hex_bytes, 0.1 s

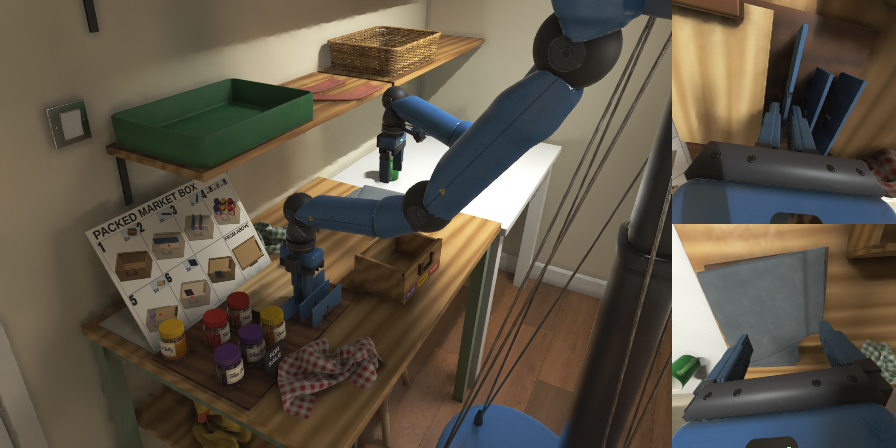R 170 638 1483, 0 100 0, -45 0 -89, 94. L -77 765 1052, 0 100 0, 85 0 -52, 16. Base. Camera 815, 0 48 88, 100 0 0

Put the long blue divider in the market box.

800800800800800800000800800800800800800FFF800800800
